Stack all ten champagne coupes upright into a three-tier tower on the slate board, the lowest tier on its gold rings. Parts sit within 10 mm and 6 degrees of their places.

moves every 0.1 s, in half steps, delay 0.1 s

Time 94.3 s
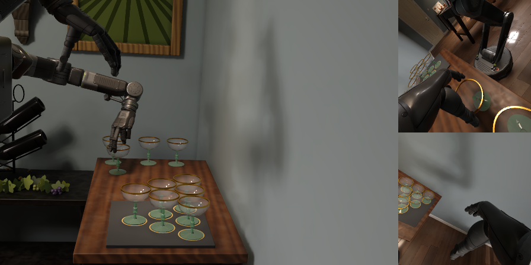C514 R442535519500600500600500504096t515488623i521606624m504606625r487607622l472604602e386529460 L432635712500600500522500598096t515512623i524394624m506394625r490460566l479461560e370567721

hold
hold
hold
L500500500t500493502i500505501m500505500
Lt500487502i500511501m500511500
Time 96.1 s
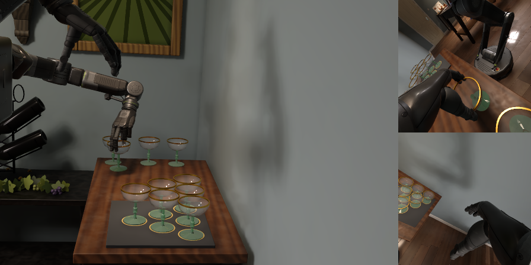C514 R442535519500600500600500504096t515488623i521606624m504606625r487607622l472604602e386529460 L434628709500600500521500598084t514502625i524403626m506403626r490460559l479460553e369564721

L541438415500492500500
L545452406498492500500t501489501i499508501m500506500r500499499l500499499
L548460403498490500500
L548468403500490500500
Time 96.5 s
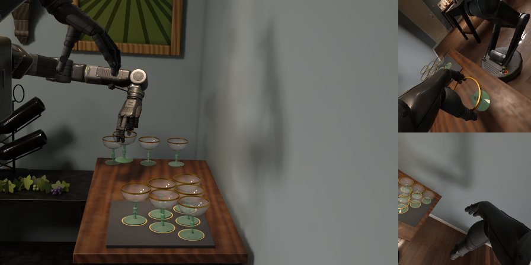C514 R442535519500600500600500504096t515488623i521606624m504606625r487607622l472604602e386529460 L442616692500600500515500599084t514502625i524403626m506403626r490459557l479460552e375565719

L549472401500492500500r499499499l500499499e554508474
L549472401499492498500e554506472
L549472401499492498500e555506468
L547474400500492500500e561508461
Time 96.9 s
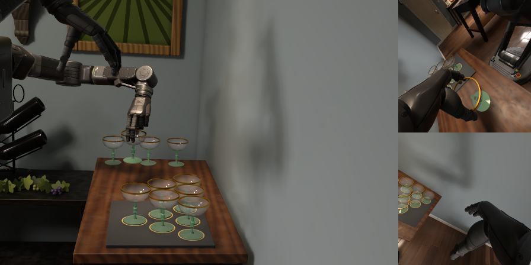C514 R442535519500600500600500504096t515488623i521606624m504606625r487607622l472604602e386529460 L453611673500600500509500600083t515502625i524404626m506404626r490458556l478458551e387567714

L549472401500492500500e562504457
L549472401500492500500
L548474403500492498500
L547474400499492498500
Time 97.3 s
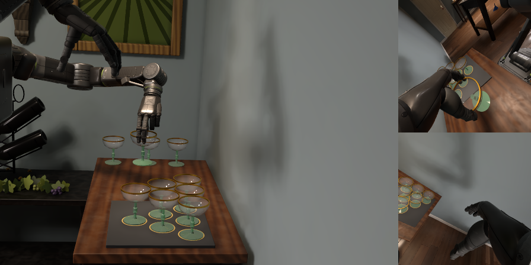C514 R442535519500600500600500504096t515488623i521606624m504606625r487607622l472604602e386529460 L464606653499600500504500600083t515502625i524404626m506404626r490458556l478458551e400568704

L547474400499492498500
L546474402500492500500
L549474401500490500500
L546476402500490498500e552482428
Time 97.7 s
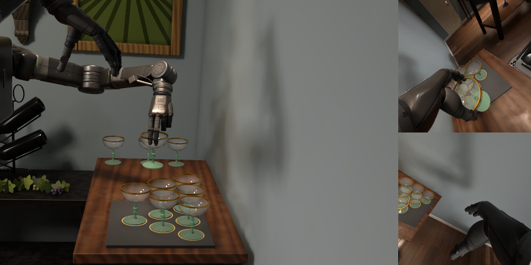C514 R442535519500600500600500504096t515488623i521606624m504606625r487607622l472604602e386529460 L474601632499600500498500600083t515502625i524404626m506404626r490458556l478458551e413567690

L546478404499492498500e549478425
L546478402499492498500
L549482401500492498500t502489502r500499500
L549486401500492498500
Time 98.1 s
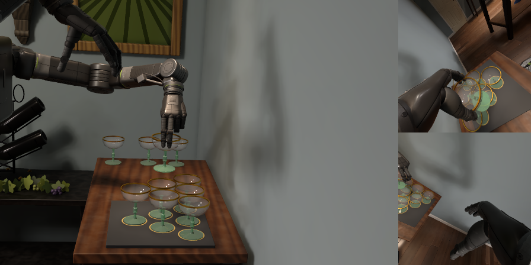C514 R442535519500600500600500504096t515488623i521606624m504606625r487607622l472604602e386529460 L485598612499600500492500600083t515502625i524404626m506404626r490458556l478458551e423563673

L546490402500492498500
L542498413499492498500
L537506425499492498500
L524516452500492498500
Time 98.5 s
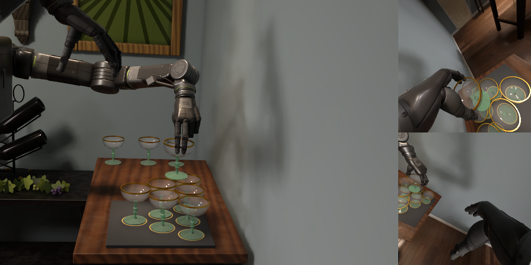C514 R442535518500600500600500504096t515488623i521606624m504606625r487607622l472604602e386529460 L495597593500600500486500599084t516503625i524404626m506404626r490457556l478458551e429559653

L512518478
L503512497
L500502502498498500500t499489501
hold
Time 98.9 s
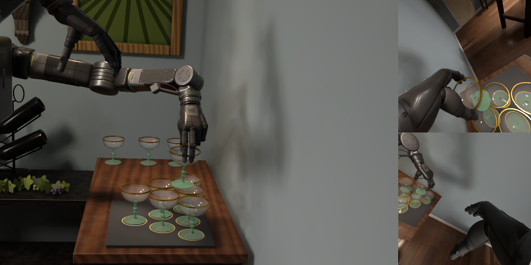C514 R442535519500600500600500504096t515488623i521606624m504606625r487607622l472604602e386529460 L498600588500600500483500599084t516503625i524404626m506404626r490457556l478458551e429559648

hold
hold
hold
L495498503
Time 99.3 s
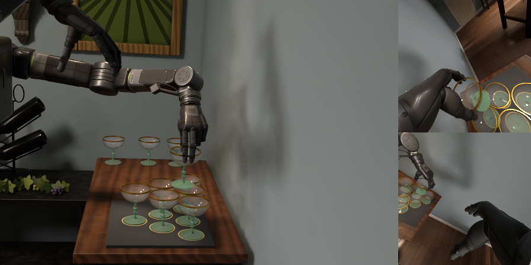C514 R442535519500600500600500504096t515488623i521606624m504606625r487607622l472604602e386529460 L498600588500600500483500598083t515502625i524404626m506404626r490457556l478458551e429559648

L495496505
L495496505
hold
L497498503
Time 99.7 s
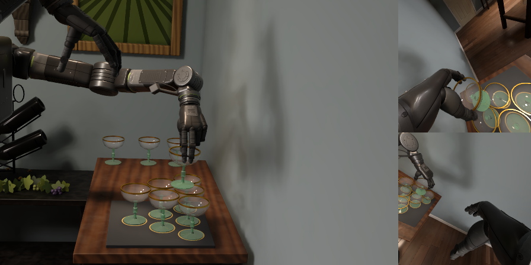C514 R442535519500600500600500504096t515488623i521606624m504606625r487607622l472604602e386529460 L497600588500600500483500598083t515502625i524404626m506404626r490457556l478458551e429560649

hold
hold
L500508502496502499500
L500522502495502497500
L498530501
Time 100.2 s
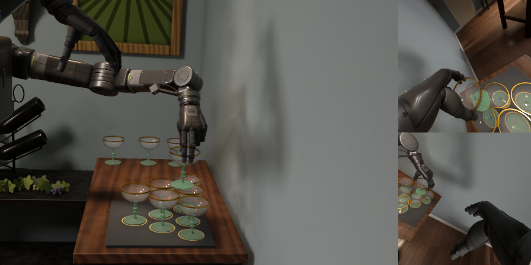C514 R442535519500600500600500504096t515488623i521606624m504606625r487607622l472604602e386529460 L498602588500600498483502599083t515502625i524404626m506404626r490457556l478458551e428561650

L498526501498500500500
L498518501
L498510501
hold
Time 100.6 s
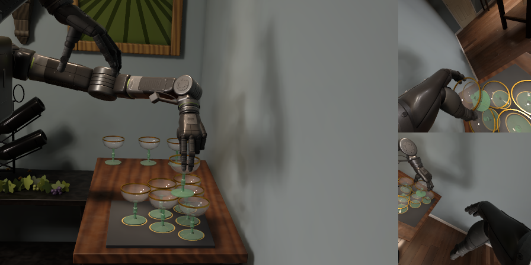C514 R442535519500600500600500504096t515488623i521606624m504606625r487607622l472604602e386529460 L498607588501600497483503599083t515502625i524404626m506404626r490457556l478458551e428564649

hold
L498498501t501492501i499505501m500504500
Lt500497500i500502500m500501500
Lt500501500i500499500m500499500
Lt500501500i500499500m500498500
Lt500502500i500498500m500498500
L497494503t500502500m500497500
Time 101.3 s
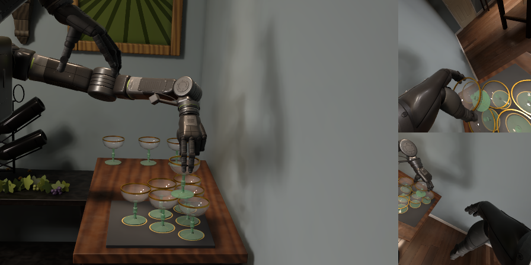C514 R442535519500600500600500504096t515488623i521606624m504606625r487607622l472604602e386529460 L498607588501600497483503599088t515505625i524402626m506402626r490457556l478458551e428564649

L497480503502500500500t500505499i500495500m500493500r500501501l500501501
L496460507506500501500t500506499i500494499m500493500r500500503e503470503
L488438524i500494499r500501504l501502505e503464530
L476424548r500502507l501501504
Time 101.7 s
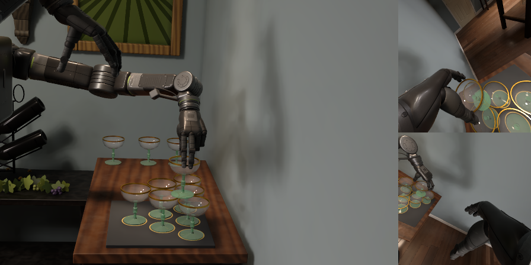C514 R442536518500600500600500504096t515488623i521606624m504606625r487607622l472604602e386529460 L497601590500600500483500599096t515511623i524395625m506395626r490458559l478460553e429560652

L463434575500502500500l501502504
L455458594t500501500r500501504l500500504
L450482605500502502500r500500502l500500504
L449500609500504502500r500500502
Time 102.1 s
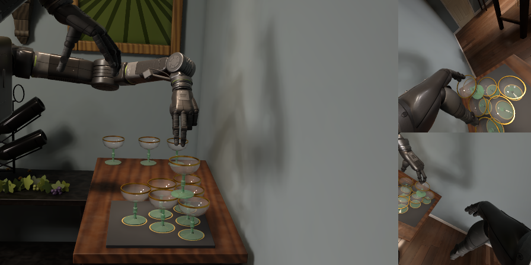C514 R442535519500600500600500504096t515488623i521606624m504606625r487607622l472604602e386529460 L488591607501600500484500599096t515512623i524396625m506394626r490460564l478461558e424560672

L449512609m500499499
L447520607e448518594
L447524607500502502500e443514589
L449526609
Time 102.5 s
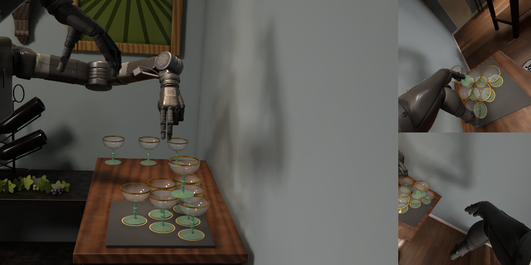C514 R442535519500600500600500504096t515488623i521606624m504606625r487607622l472604602e386530460 L478595628501600500486500599096t515512623i524396625m506394625r490460566l478461560e413564691

L449526607500504502500
L449526607
L450524605
L450524605500502500500
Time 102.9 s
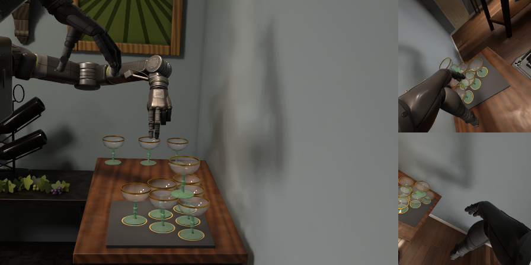C514 R442535519500600500600500504096t515488623i521606624m504606625r487607622l472604602e386529460 L467600650500600500488500599096t515512623i524396625m506393625r490460566l478461560e399566705

L450524603500504500500e429494555
L450526605
L449524607
L450524605500502500500
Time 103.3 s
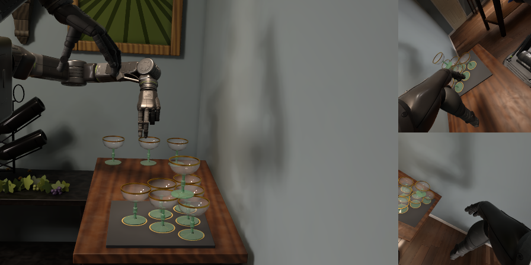C514 R442535519500600500600500504096t515488623i521606624m504606625r487607622l472604602e386530460 L457606671501600499489501599096t515512623i524396625m506393625r490460566l478461560e384565715

L450524603
L450526603501504502500
L450526603
L452526606
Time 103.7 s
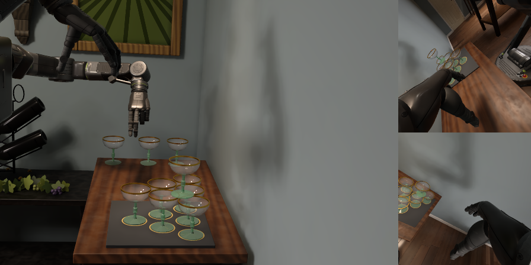C514 R442535519500600500600500504096t515488623i521606624m504606625r487607622l472604602e386529460 L446611692500600500491500600096t515512623i524396625m506393625r490460566l478461560e372563721

L452526604500502500500
L450528603
L451528601500502500500
L450528603502502500500e480486507
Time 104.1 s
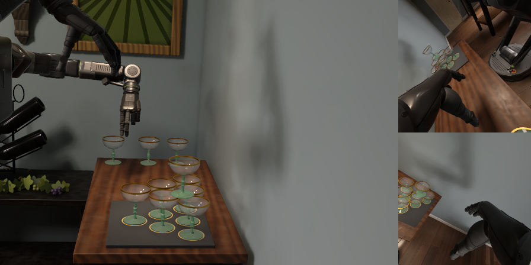C514 R442535519500600500600500504096t515488623i521606624m504606625r487607622l472604602e386529460 L436617713500600499493501600096t515512623i524396625m506393625r490460566l478461560e364560723

L452528604502504500500
L453528600
L455530592
L462528579502502500500
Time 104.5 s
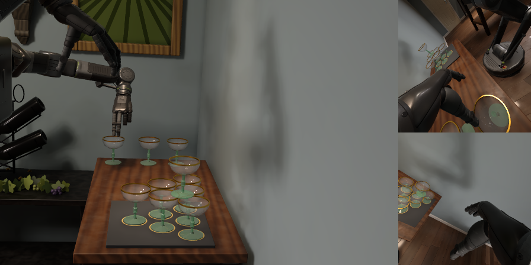C514 R442535519500600500600500504096t515488623i521606624m504606625r487607622l472604602e386530460 L425623733501600499494501600096t515512623i524396625m506393625r490460566l478461560e362560724

L474524555
L486518532
L493508513
hold
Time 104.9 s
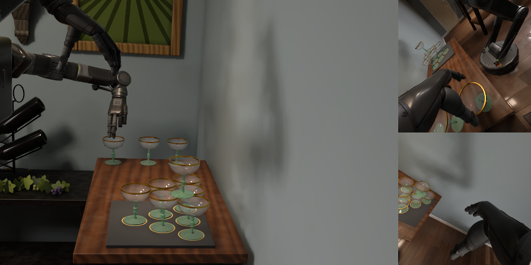C514 R442535519500600500600500504096t515488623i521606624m504606625r487607622l472604602e386530460 L421627742501600499495501600096t515512623i524396625m506393625r490460566l478461560e365562723

L500498498
hold
hold
L503510497500502502500
L505522497
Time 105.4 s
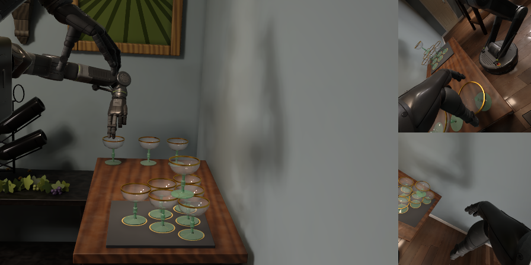C514 R442535519500600500600500504096t515488623i521606624m504606625r487607622l472604602e386529460 L421628742500600500496500600096t515512623i524396625m506393625r490460566l478461560e366563723

L505530497
L502532499
L500526498
L500518498
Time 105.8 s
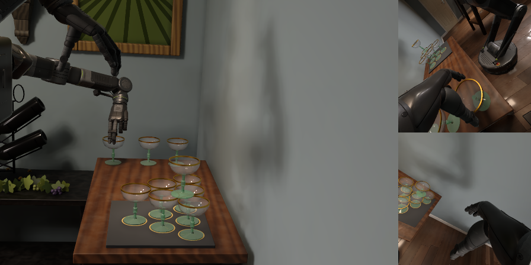C514 R442535519500600500600500504096t515488623i521606624m504606625r487607622l472604602e386529460 L422635742499600499496501600096t515512623i524396625m506393625r490460566l478461560e369566721

hold
L500502498
L500498498
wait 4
L501496496
L503496495
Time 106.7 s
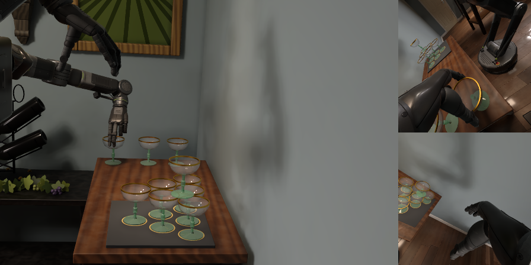C514 R442535519500600500600500504096t515488623i521606624m504606625r487607622l472604602e386529460 L422636742500600500496500600096t515512623i524396625m506393625r490460566l478461560e369567721

L501498496
L500498498
hold
hold
L500500498t500493501i499505500m500506500
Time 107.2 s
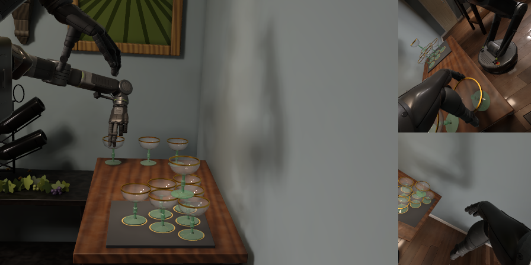C514 R442535519500600500600500504096t515488623i521606624m504606625r487607622l472604602e386529460 L422636741500600500496500600096t515512623i524396625m506393625r490460566l478461560e369567721

Lt500487501i499511500m500512500
Lt500488501i500510500m500513500
Lt501495502i500497499m500500501
Lt501490505i500497501m500498501r500500499l501500499
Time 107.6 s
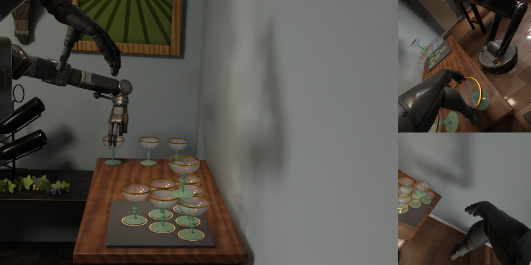C514 R442535519500600500600500504096t515488623i521606624m504606625r487607622l472604602e386529460 L422636742500600500496500600093t514509622i524401625m506402625r490460566l478461560e369567721

Lr500500497l501500497
Lt500493502i499506502m500503500
Lr500500497
Lr500499498l500499498
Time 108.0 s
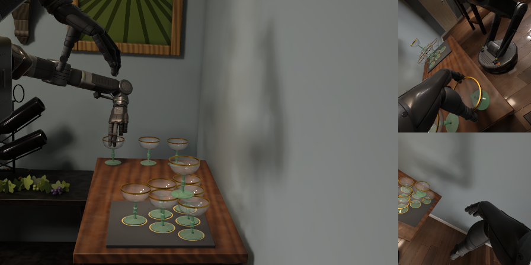C514 R442535519500600500600500504096t515488623i521606624m504606625r487607622l472604602e386530460 L422636741500600499496501600089t515504625i524398626m506402626r490460563l479461557e369567721

L500498500r500499498
L500486498i500506501
L504468491502500499500
L511444470t500496501m500502500l500500499
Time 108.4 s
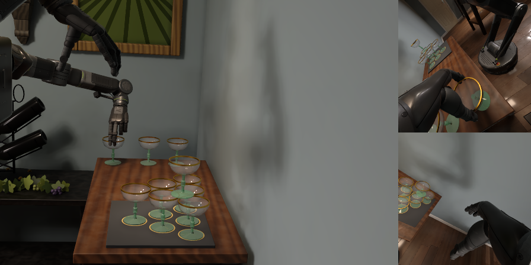C514 R442535519500600500600500504096t515488623i521606624m504606625r487607622l472604602e386530460 L423633741500600500496500600086t515503625i524403627m506403626r490459561l479460555e368566721

L517428447t500494501i500503501m500503500r500499499
L523430421t500492501i500501500m500503500r500499498l500500498
L530444409t500492500i500501500m500503500r500499498e482474508
L532460403t500506498i500495498r500501506l501501505e495480505
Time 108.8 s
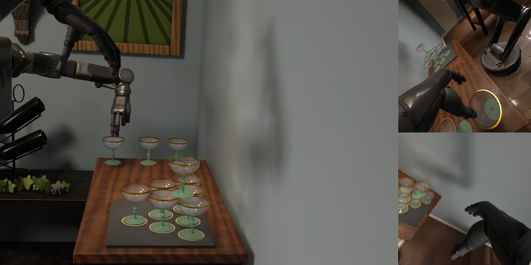C514 R442535519500600500600500504096t515488623i521606624m504606625r487607622l472604602e386529460 L428621727500600501496499600074t515495626i524405627m506406626r490458559l478460554e362559724

L522476435t500505498i500500498m500503499e500490502
L509492471t500504499i500500499m500502500r500501506
Lt500498500i500504500l500500502
Lt501500500i500501500
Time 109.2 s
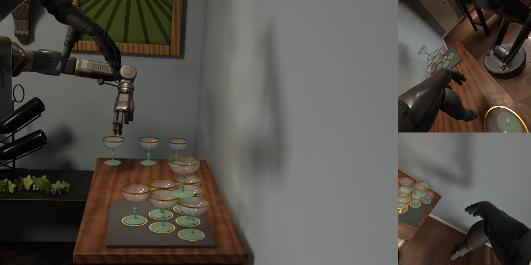C514 R442535519500600500600500504096t515488623i521606624m504606625r487607622l472604602e386529460 L431618719500600500496500600077t515499625i524405626m506409625r490459566l479461559e361558724

Lt500495500i500503500m500503499r500500499l500500499
Lt500499500m500500499r500501500l500501500
Lt500498500m500501500l500501500
L500500502t500499500i500501500r499500500l501500500
L494504517t500503501i500497501m500496501r500499500l500499500
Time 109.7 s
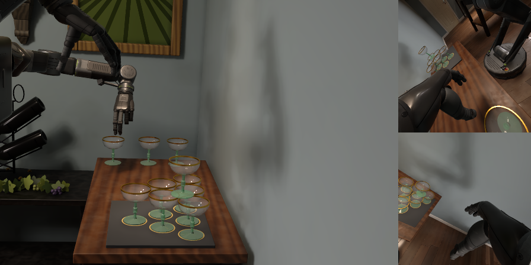C514 R442535519500600500600500504096t515488623i521606624m504606625r487607622l472604602e386529460 L431618719500600500496500600073t515496625i524408625m506410625r490460566l479462559e361558724

L486512534t500512500i500490500m500488501
L479518553t500515498i500488499m500484500
L474524566i500491498
L474526572
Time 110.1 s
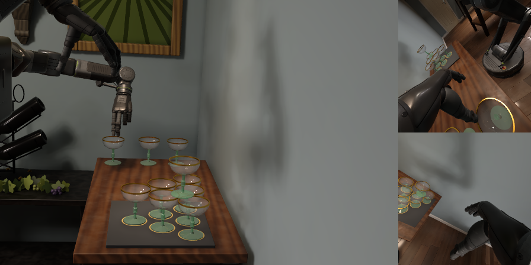C514 R442535519500600500600500504096t515488623i521606624m504606625r487607622l472604602e386529460 L427622729500600500496500600096t515510624i524396625m506395626r490459566l479461559e362559724

L476524566
L481518551t500501500
L486512534
L492504515
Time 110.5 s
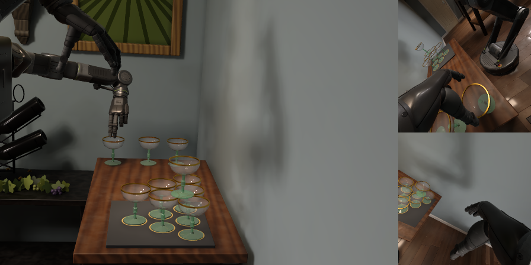C514 R442535519500600500600500504096t515488623i521606624m504606625r487607622l472604602e386529460 L422626740500600499496501600096t515512623i524394624m506394626r490459566l479461559e365562723

hold
L500498498
hold
hold
L500512498
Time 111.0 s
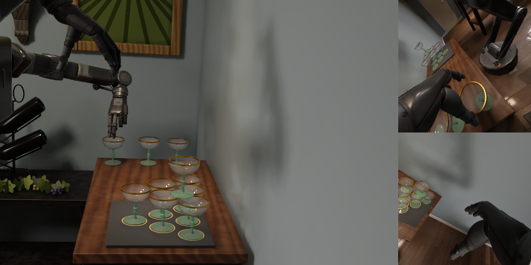C514 R442535519500600500600500504096t515488623i521606624m504606625r487607622l472604602e386529460 L422626741500600500496500600096t515512623i524394624m506394626r490459566l479461559e365562723

L500534498500498502500
L500544498
L500542498
L500526500
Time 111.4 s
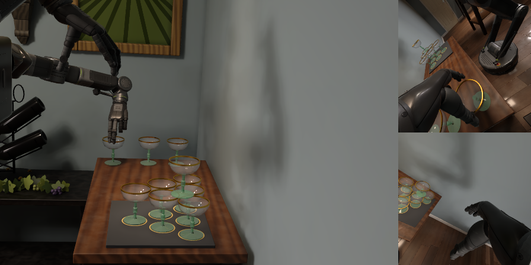C514 R442535519500600500600500504096t515488623i521606624m504606625r487607622l472604602e386529460 L422634741499600499495501600096t515512623i524394624m506394626r490459566l479461559e368566721

hold
hold
L500496498
hold
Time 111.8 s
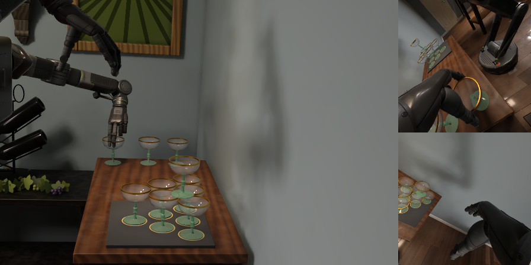C514 R442535519500600500600500504096t515488623i521606624m504606625r487607622l472604602e386529460 L422636741499600500495500600096t515512623i524394624m506394626r490459566l479461559e368567721

L500498498t500497501i500504501m500504500
Lt500491501i500509501m500509500
L500500498t500489501i500512501m500511500
Lt500488500i500510500m500511500
Lt500498501i500500501m500499500
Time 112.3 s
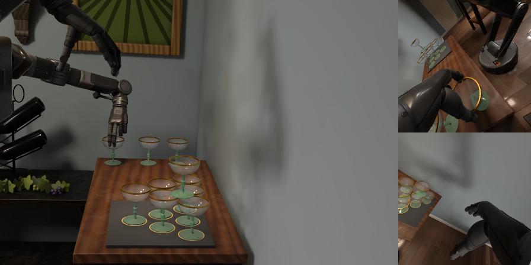C514 R442535519500600500600500504096t515488623i521606624m504606625r487607622l472604602e386529460 L422636741499600500495500600085t515503624i524404625m506403625r490459566l479461559e368567721

Lt500492502i500501501m501500500r500500498l500500498
Lt500487502i499505501m500503500r500500497l501500497
Lm500505500
Lt501487501i499508501m500507500r500500497l501499497
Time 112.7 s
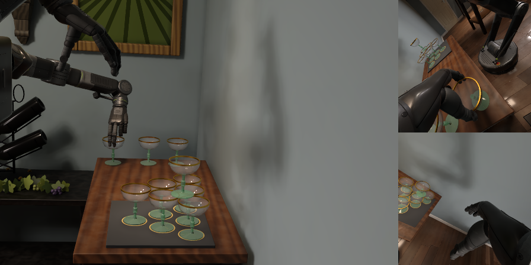C514 R442535519500600500600500504096t515488623i521606624m504606625r487607622l472604602e386529460 L422636741499600500495500600084t515502625i524403626m506403625r490459564l479461557e368567721

Lt501487501i500509501r500500497
L500494498m500507500l500500498
L501480496502500499500r500500497l500500498
L503460486
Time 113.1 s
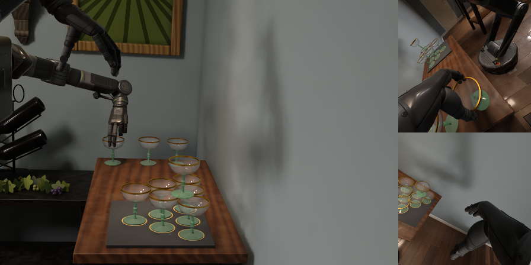C514 R442535519500600500600500504096t515488623i521606624m504606625r487607622l472604602e386529460 L422635741500600500495500600083t515502625i524404626m506403625r490459560l479460554e367566721

L510438465
L519428441i499507501r500499497l500499498
L526432420
L531446407
